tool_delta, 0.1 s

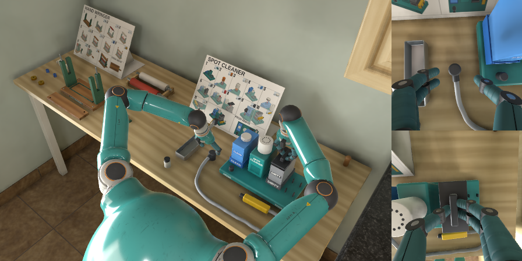R 354 1047 967, 15 98 14, 77 -3 -64, 7, tips 0 -18 145, 12 7 146, -12 7 146. L 65 1132 1086, 26 93 28, 71 1 -71, 64, tips 0 41 145, 12 -40 146, -12 -40 147. Base. Camera 1219, 0 69 72, 100 0 0

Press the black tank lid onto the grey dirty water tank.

R499500505500500500493t500528485i500476486m500478488 L500500500500500500501t500500500i500500500m500500500 B500500500
